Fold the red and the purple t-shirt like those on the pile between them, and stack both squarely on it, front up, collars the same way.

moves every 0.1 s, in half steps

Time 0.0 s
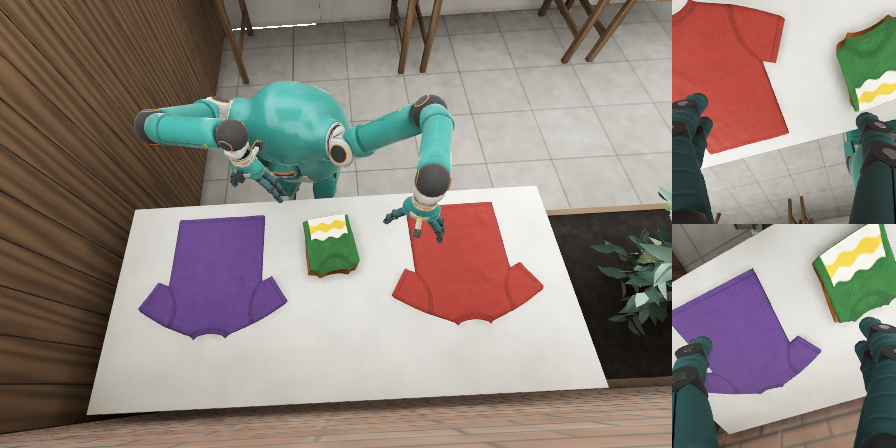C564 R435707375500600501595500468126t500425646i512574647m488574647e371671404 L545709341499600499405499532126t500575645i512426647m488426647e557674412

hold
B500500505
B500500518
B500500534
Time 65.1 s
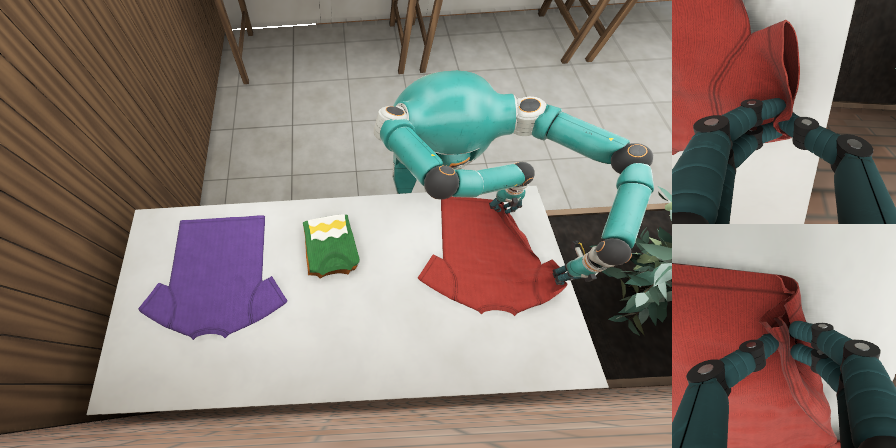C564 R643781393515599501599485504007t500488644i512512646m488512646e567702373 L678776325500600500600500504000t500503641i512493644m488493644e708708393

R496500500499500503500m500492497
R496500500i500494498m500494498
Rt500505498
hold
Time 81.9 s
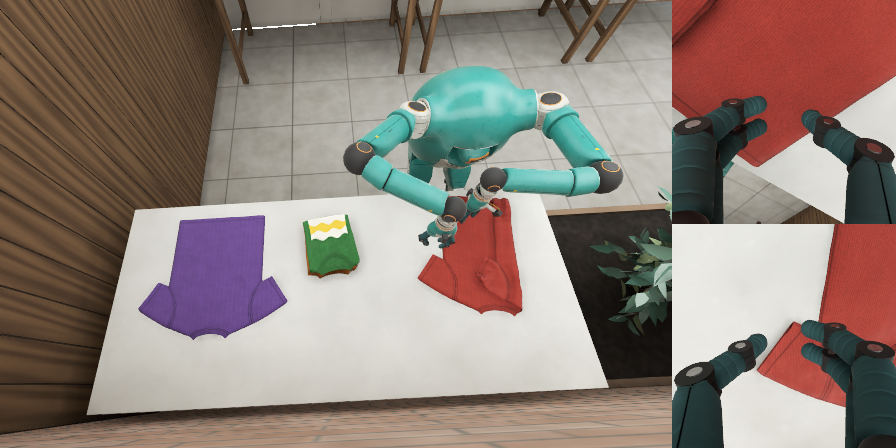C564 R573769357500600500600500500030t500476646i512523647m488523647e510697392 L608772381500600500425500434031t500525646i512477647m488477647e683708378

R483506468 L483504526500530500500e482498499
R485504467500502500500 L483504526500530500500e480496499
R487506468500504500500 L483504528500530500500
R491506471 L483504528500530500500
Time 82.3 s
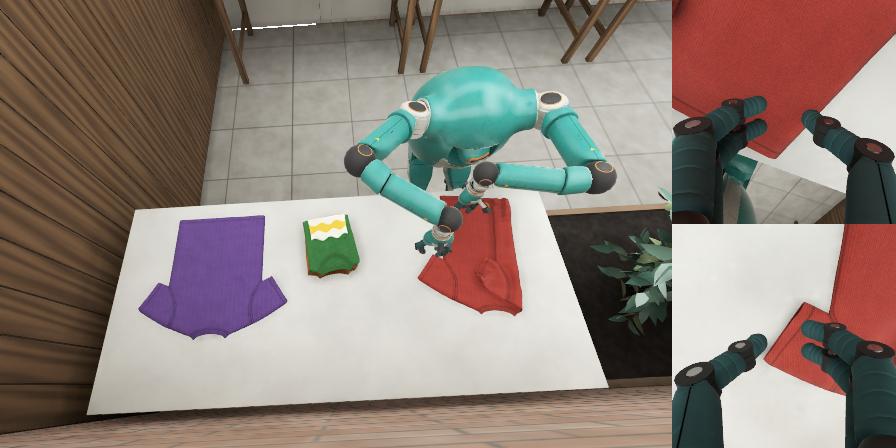C564 R569770349500600500600500498030t500476646i512523647m488523647e510699391 L604773388500600500411500455031t500525646i512477647m488477647e678708378

R491504471500502500500 L485504528500530500500
R491506471 L485504528500526500500
R492508475500502500500 L485504526500518500500
R496504484 L491502515
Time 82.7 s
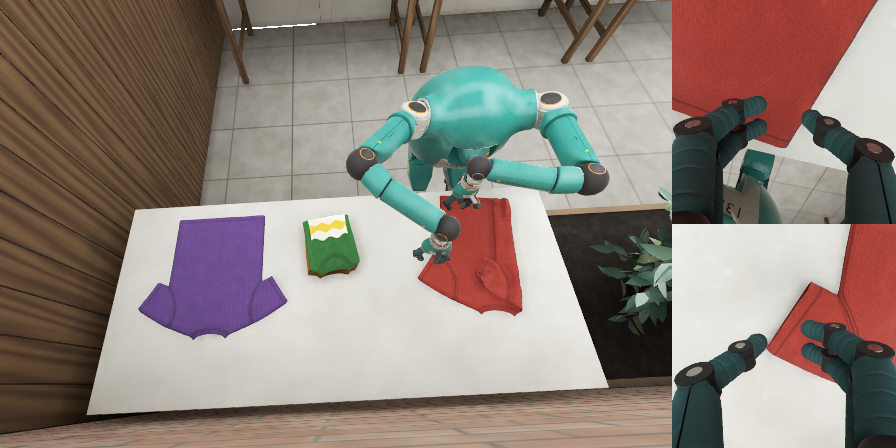C564 R567771343500600501600500496030t500476646i512523647m488523647e512700389 L601774394500600500404501471031t500525646i512477647m488477647e674709378

L498500505500502500500
hold
L500500500
R499500498 L498502501500502500500
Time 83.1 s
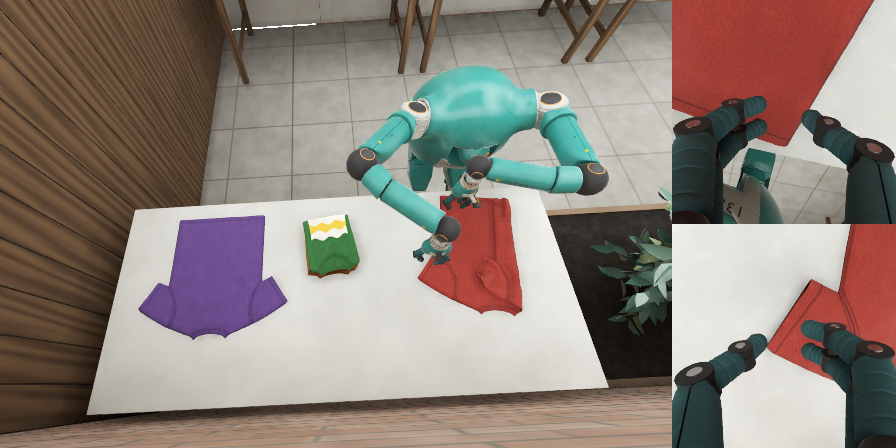C564 R568771343500600500600500496030t500476646i512523647m488523647e512700389 L601773394500600500404500471031t500525646i512477647m488477647e673709378

R496504491498502501500 L492504512500508500500
R494508481 L487504522500512500500
R495510476500502500500 L485504528500516500500
R494510474500504500500 L484506530500516500500
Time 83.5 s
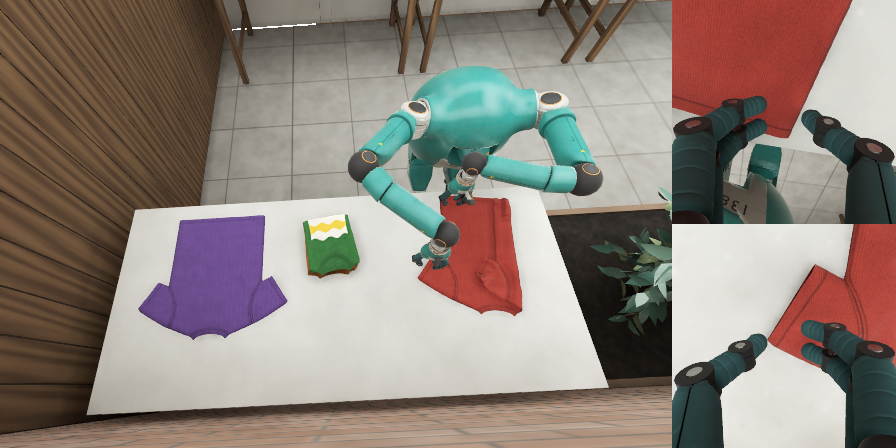C564 R566773338500600500600500495030t500476646i512523647m488523647e513701388 L598774399501600500402501481031t500525646i512477647m488477647e670710378

R495512476500504500500 L484506530500516500500
R495512478 L483506528501516502500e477498503
R497512477500502500500e513502490 L483506528501516502500
R498512479500504500500 L485506528500516500500
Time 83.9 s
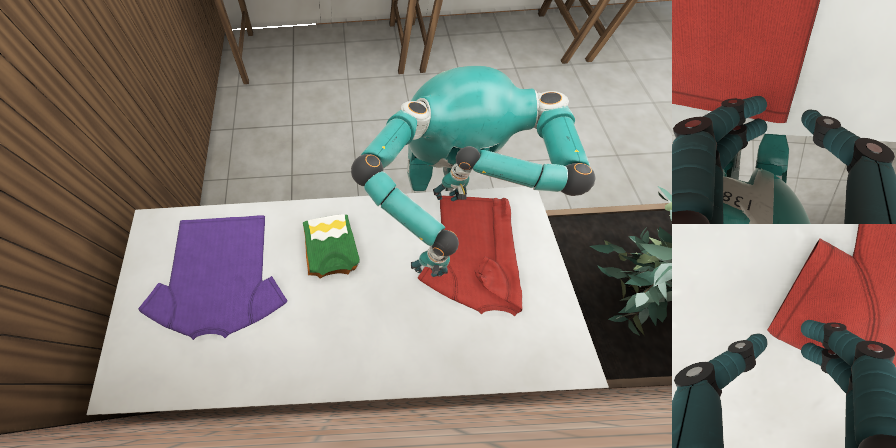C564 R565776333500600500600500492030t500476646i512523647m488523647e515703386 L594776405500600500400500493031t500525646i512477647m488477647e665710378

R499506487 L492504516500510500500
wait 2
L500500500500500500500
R498502501
R497510503499500498500 L502508499499500498500
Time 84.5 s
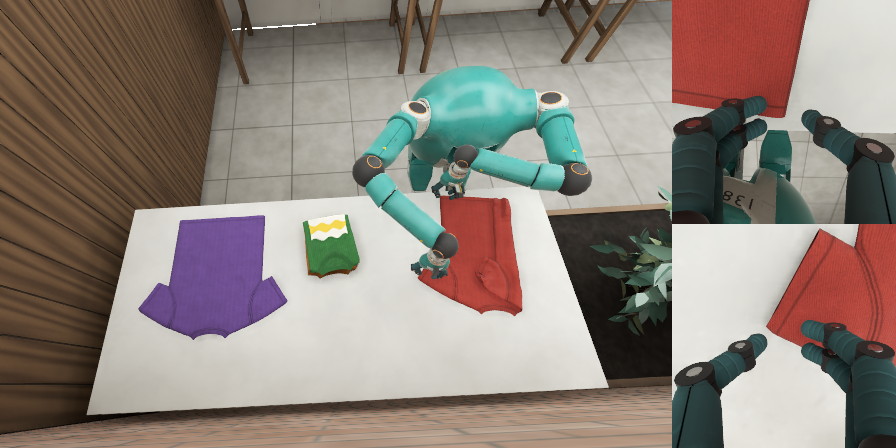C564 R565776332500600500600500491030t500476646i512523647m488523647e516703385 L594776406500600500400500496031t500525646i512477647m488477647e663710378

R495520504500500496500 L504518498500500496500
R495522504500500496500 L506522498500500496500
R497520503500500496500 L504522498500500496500
R499518503500500496500 L503520501500500496500
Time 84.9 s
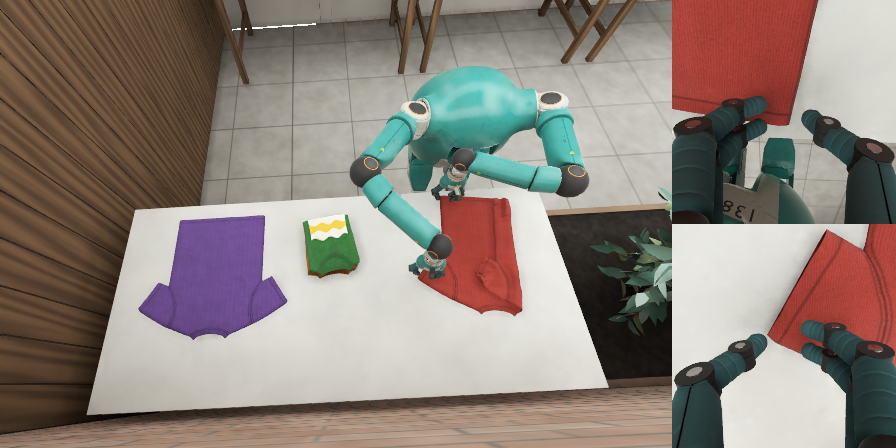C564 R565780333503600500600497491030t500476646i512523647m488523647e514705386 L595780406503600500400503496031t500525646i512477647m488477647e662713378

R496516502500500496500 L503516501500500496500
R498514501 L502514499
R500514500 L500514500
R500512500 L500512500
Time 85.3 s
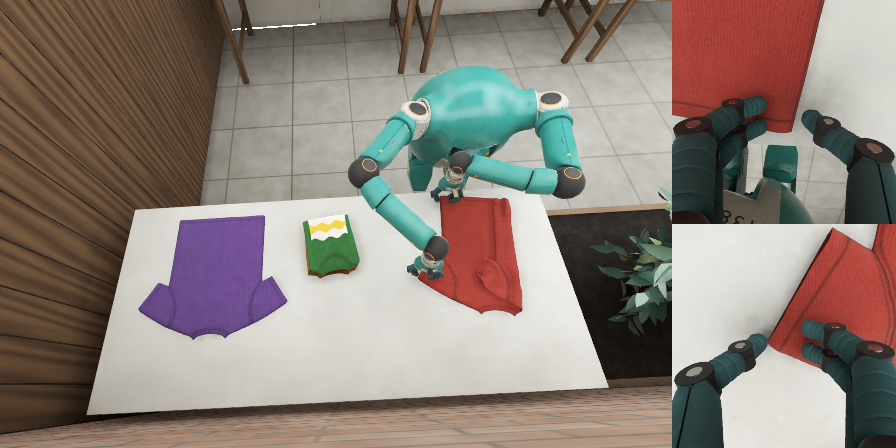C564 R564783334505600500599495491030t500476646i512523647m488523647e513707386 L595783406505600501400505496031t500525646i512477647m488477647e661714378

R500510500 L500510500
R500508500 L500510500
R500506500 L500508500
R500504500 L500506500
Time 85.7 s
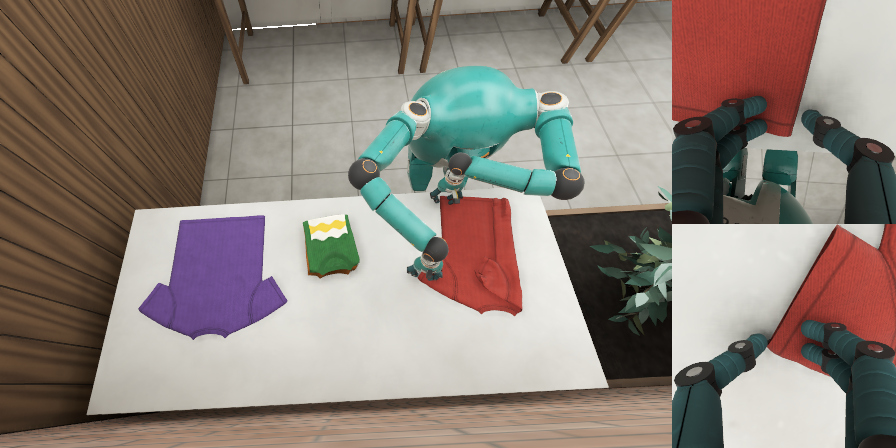C564 R564785334505600500600495491030t500476646i512523647m488523647e513708386 L595785406505600500400505496030t500525646i512477647m488477647e661715378

hold
Lt500499500
hold
Rt500501500 Li500501500m500501500
R502502499t500505498i500497499m500497499 L503506501t500495499i500504499m500504499
R504502498t500509497i500494498m500494498 L504506500t500491497i500507498m500507498
R506502500t500512496i500491498m500491498 L506504500t500488496i500509498m500509498
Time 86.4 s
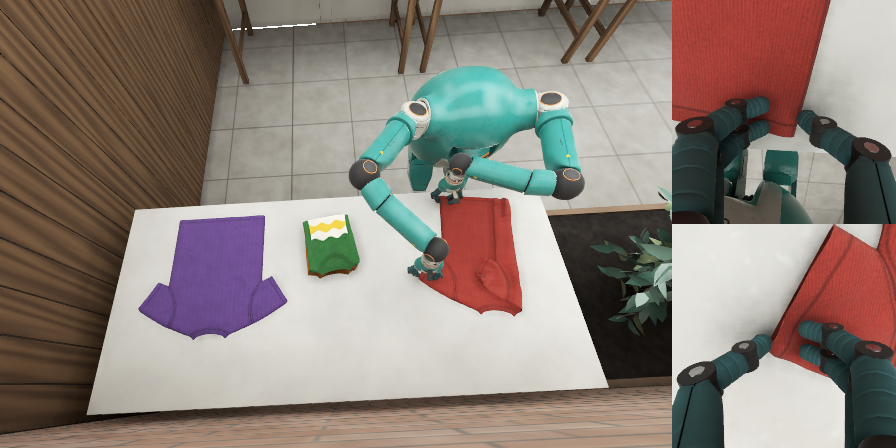C564 R565786334505600500600495491020t500482644i512519645m488520645e513708386 L596786406505600500400505496020t500518644i512481645m488481645e661716378

R506500500t500510497i500491498m500491498 L506504500t500492497
R506500500t500508498 L504502500t500492498i500507499m500507499
R504500498t500506499i500494499m500494499 L504500500t500494499i500506499m500506499
R504500498t500505499i500495499m500495499 L504500500t500494499i500506499m500506499
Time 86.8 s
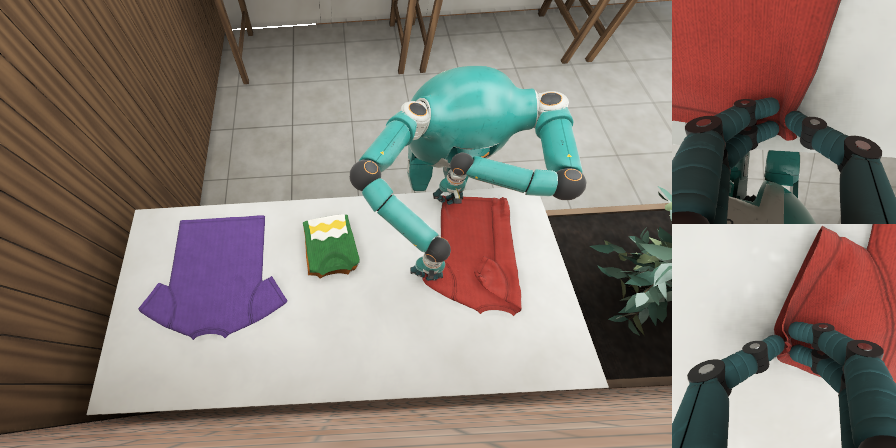C564 R566786333505600500600495491002t500492641i512511644m488512644e514708385 L597786406505600500400505496003t500509641i512489644m488489644e662716378

R506500500i500495499m500495499 L506500500t500495499i500505499m500505499
R506500500t500503499i500496499m500496499 Lt500496499i500504499m500504499
R506500500t500503500i500496500m500496500 L504500500t500497499i500504499m500504499
Ri500497500 L504500500t500497499
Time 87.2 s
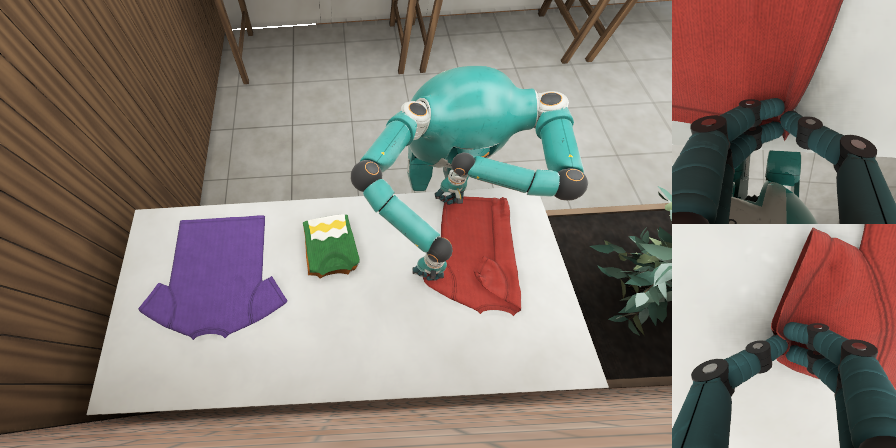C564 R567786333505600500600495491000t500494641i512508644m488508644e515708385 L598786406505600500400505496000t500506641i512492644m488493643e663716378

R504500498t500504499i500497499m500496499 L506500500
R506500500t500505499i500496499m500495499 L506500500t500496499i500503499m500503499
R506500500 L504500500
Rt500505498i500495499 Li500504499m500504499
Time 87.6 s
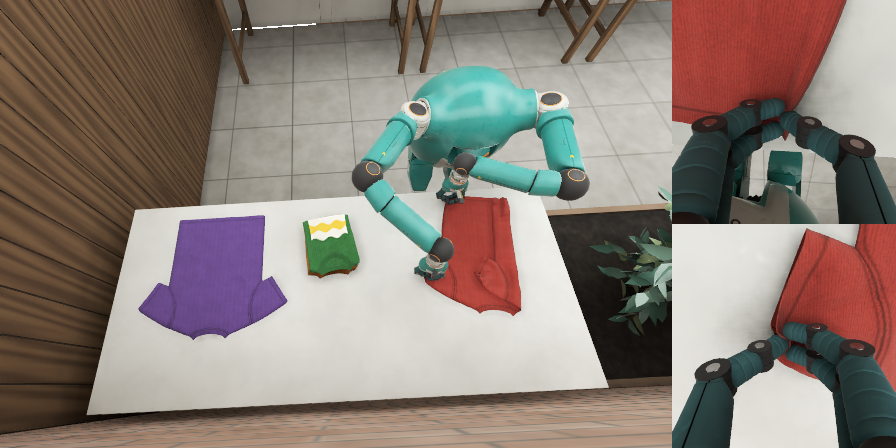C564 R568786333505600500600495491000t500495643i512507645m488508645e516709384 L599786406505600500400505496000t500505642i512493644m488493644e664716377

Rt500506498m500494498 Lt500496499
Ri500494498
Li500505499m500505499
Rt500507497m500493497 Lt500495498
Ri500494498
Lt500494498i500505498m500506498
hold
R502498499 L502500499i500506498
R508486499e508486499 L504496498t500493497
R515472500501500502500 L506492500499500503500
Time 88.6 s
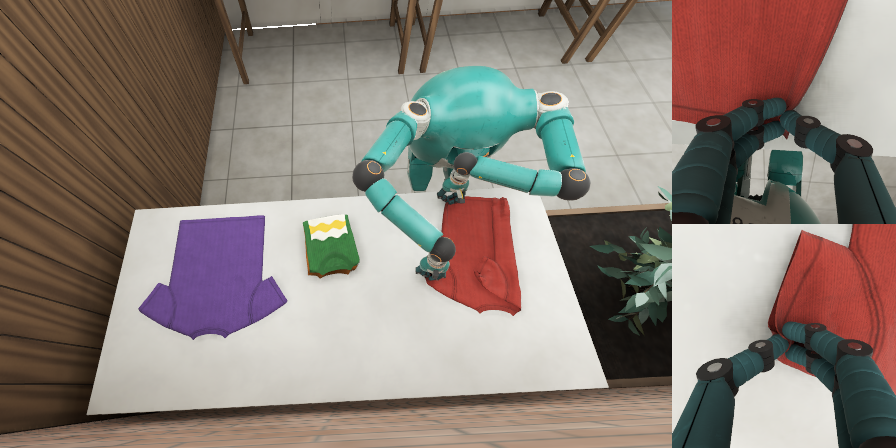C564 R569784333505600500600495491000t500495643i512507645m488508645e516707384 L599785406505600500400505496000t500505643i512494645m488494645e665715377

R522466500 L506490500m500506498
R523466499499500503500 L506488500499500503500
R523468499499500503500 L506488500501500502500
R523466499500500504500 L508488499501500502500i500506498
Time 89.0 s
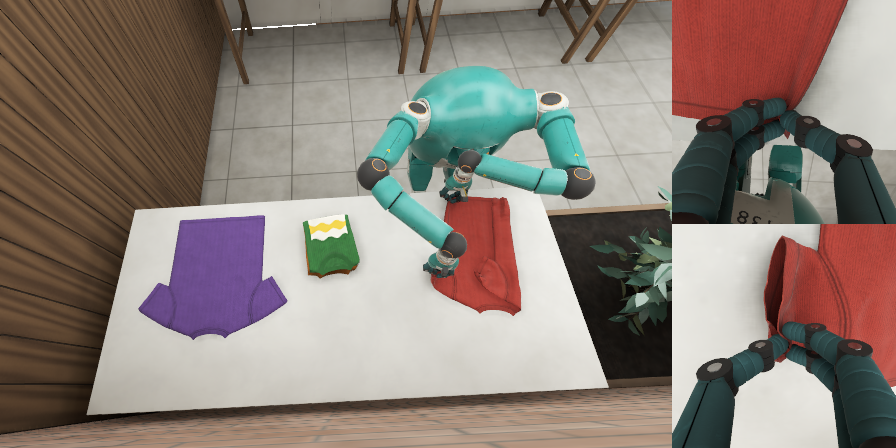C564 R574777333503600500600497491000t500495643i512507645m488508645e520704383 L601783406503600500400503496000t500505643i512494645m488494645e667714377

R523468499 L508490499502500504500m500507497
R525470498501500502500 L508490499
R525472498501500502500 L510490498499500503500t500492497i500506497e512490502
R528472500 L510490498499500503500e516484502
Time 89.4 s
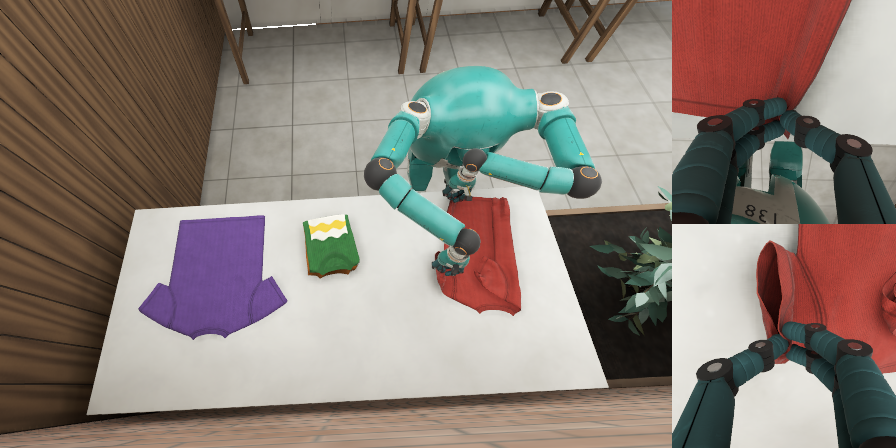C564 R580770332501600500600499491000t500495643i512507645m488508645e524701381 L603780406500600500400500496000t500505643i512494645m488494645e671713377

R528472500499500503500 L511490500499500503500e513494501
R530474499500500504500 L510492498500500504500i500507497e515498500
R530480501e529492492 L511494500t500492496m500508497
R533468497499500503500 L510486498500500504500
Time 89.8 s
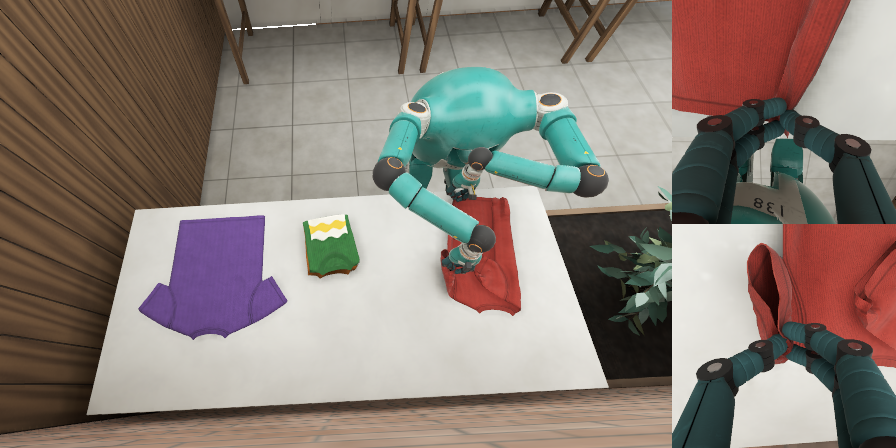C564 R586764332499600500600501491000t500495643i512507645m488508645e530699380 L605778405498600500400498496000t500505643i512494645m488494646e674711377

R534472499499500503500 L511490500
R534482499 L513496499501500502500
R536476498501500502500 L514492497500500504500
R536478498 L514492498
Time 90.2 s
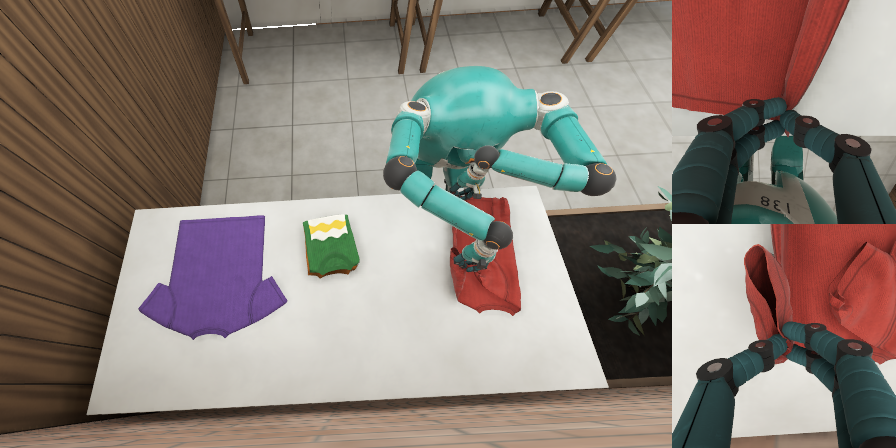C564 R594759332497600500600503491000t500495643i512507645m488508645e538696378 L608776405495600500400495496000t500505643i512494645m488494646e679710378

R540478497499500503500 L514492498499500503500
R536480498499500503500 L513494499501500502500
R523488499 L508496499501500502500
hold
